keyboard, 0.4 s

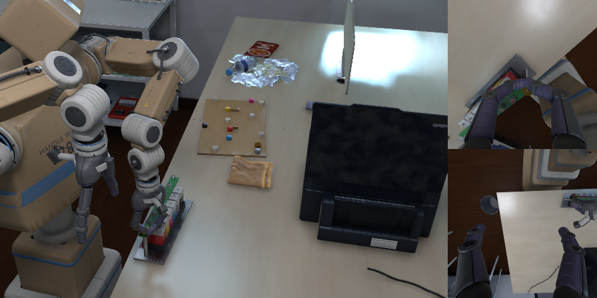R -232 709 852, 0 100 0, 24 0 97, 126, tips 0 -74 146, 0 74 147. L -172 984 1110, 0 100 0, -81 0 -58, 0, tips 0 9 142, 0 0 138. Base. Camera 1094, 1 55 84, 100 -2 0

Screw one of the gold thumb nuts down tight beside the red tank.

L> z4 thumb 0 30 22 index 0 -39 33
